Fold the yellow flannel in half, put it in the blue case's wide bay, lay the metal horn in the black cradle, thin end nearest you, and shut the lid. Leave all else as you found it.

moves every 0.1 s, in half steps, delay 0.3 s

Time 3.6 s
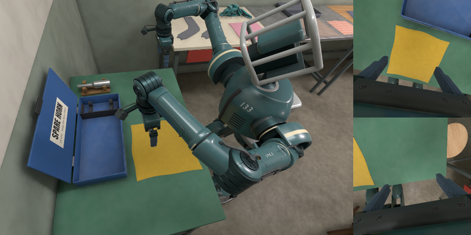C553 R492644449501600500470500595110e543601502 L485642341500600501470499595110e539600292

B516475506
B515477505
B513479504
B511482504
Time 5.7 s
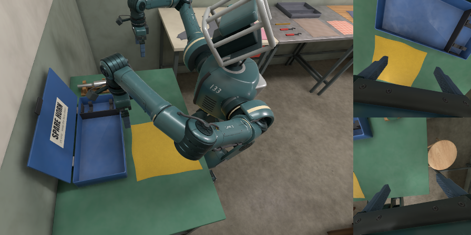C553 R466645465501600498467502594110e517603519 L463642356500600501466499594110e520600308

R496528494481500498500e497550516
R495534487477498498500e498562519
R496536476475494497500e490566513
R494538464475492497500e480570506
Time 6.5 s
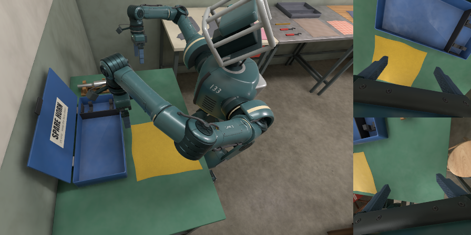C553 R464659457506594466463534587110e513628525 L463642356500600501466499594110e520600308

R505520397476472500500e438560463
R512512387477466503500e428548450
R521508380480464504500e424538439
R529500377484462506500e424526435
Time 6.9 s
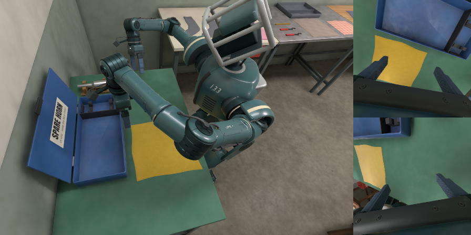C553 R464665438515585450450550570110e502643519 L463642356500600501466499594110e520600308

R541496380488458508500e424510426
R550494384492456512500e424490417
R555496393498456514500e429474415
R562498403501458516500e437462412
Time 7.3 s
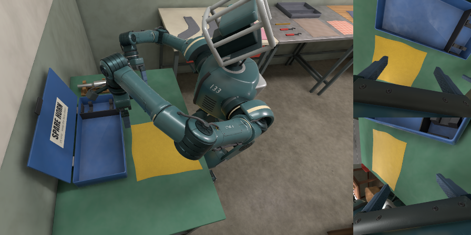C553 R470665415526580446432555549110e489649509 L463642356500600501466499594110e520600308

R563502414504458520500e446454407
R563508430510460522500e454444407
R556516444512464523500e466436414 Le501502498
R550520457513466524500e477430424
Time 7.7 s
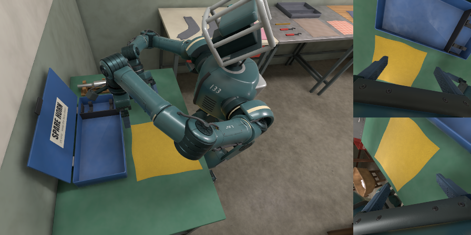C553 R482665392534583456415547523110e473644490 L463641356500600501466499594110e520600308

R543524469515468524500e487428422
R533526480517472525500e496428432
R523526488517476525500e502434437
R515526496515480524500e509440442
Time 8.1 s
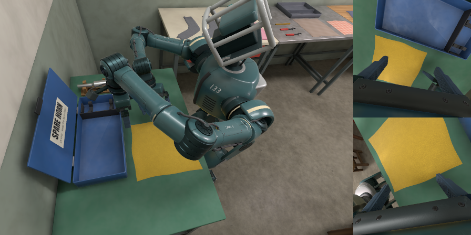C553 R495670380526594476404527499110e465627466 L464642356500600501466499594110e520600308

R506524501514484522500e513444453
R501520503513486519500e514450460
R498516504512490517500e513460466
R498512505509492513500e514466474
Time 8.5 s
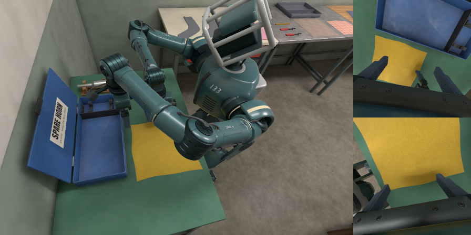C553 R499675379513599490402511487110e466616456 L463642356500600501466499594110e520600308

R496508505507494510500e510476483
R497504503504496506500e507484490
hold
R500502500
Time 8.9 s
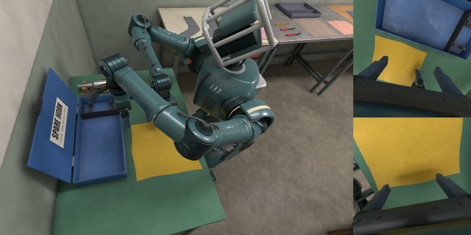C553 R498678380501600499402501479110e469605448 L464642356500600501466499594110e520600308

hold
hold
R500500500500500500494 L503502499500498500494
L516512490500486500500
R500500500500500500491 L529524480500474500486
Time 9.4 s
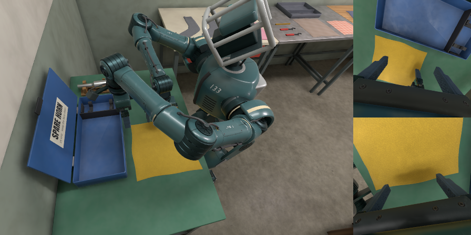C553 R498679380500600500402500479110e470605447 L463642356500600501466499594110e520600308

L542534471500462500500
R500500500500500500491 L551540466500454500490
L555544461500448500500
R500500500502500501490 L558546460500446500490e547504449
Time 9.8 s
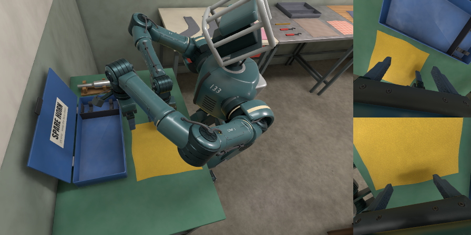C553 R498679380500600500402500479096e470605447 L468645353499600501454499589096e522600304

L557546462500446500500
R500498500500500500490 L557546462501448498490
L557546462501448498500
R500500500500500500490 L559548461500446500490
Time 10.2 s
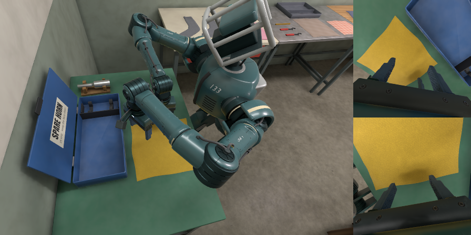C553 R498679380500600500402500479077e470604447 L480655345499600500423499564077e531602293

L560548459498446499500
R500500500500500500490 L558546460499446497491e555512466
R500500500 L557546462500446500500
R500500500500500500494 L553542465500452500494
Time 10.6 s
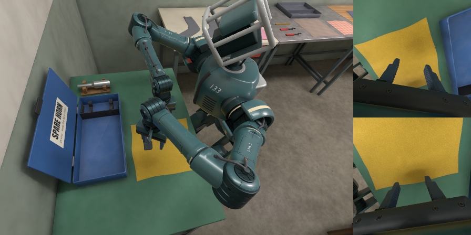C553 R498678380500600500402500479058e470604447 L495667336499600500403499524058e545606281

L545536470500460500500
R500500500 L535528476498466499500
L519516487498480499500
hold
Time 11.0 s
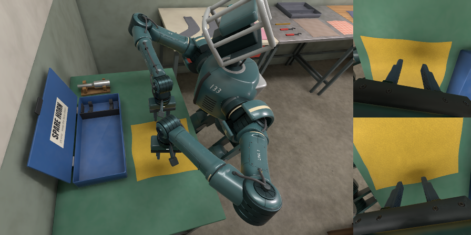C553 R498678380500600500402500479044e470605447 L505676329499600500400499490044e555609275

L500500500
hold
R500502500 L500502500
R499516502 L500516500
R499532506 L500532500
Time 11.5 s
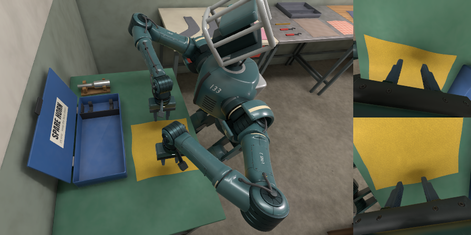C553 R498678380500600500402500479044e470605447 L508678326500600500402500478044e559612273

R500546511 L500544500
R500550511 L502550501
R499544508 L501544503e489512500
R498534505 L500536500e491506500
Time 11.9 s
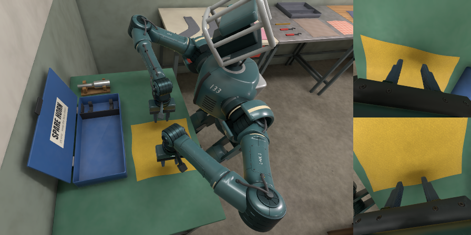C553 R498685381500600500402500479044e468608447 L508685326500600499402500478044e558614272

R499524502 L500524500
R500516500 L500514500
R500506500500502500500 L500506500
R500502500
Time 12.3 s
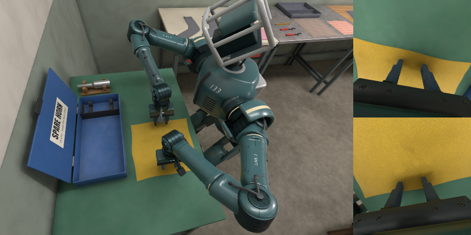C553 R497692382500600500402500479044e467611446 L509692326500600499402500478044e556616273

R500500500
L500502500
hold
R500502500
R500504500 L500504500
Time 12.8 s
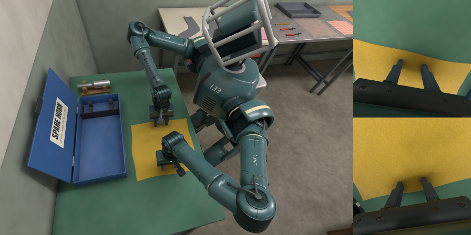C553 R498693382500600500402500479044e467612446 L509694326500600499402500478044e556617273

R500506500
R500506500500500500494 L500506500502500501494
R500508500
L498506499500500500494
R496506500500500500494
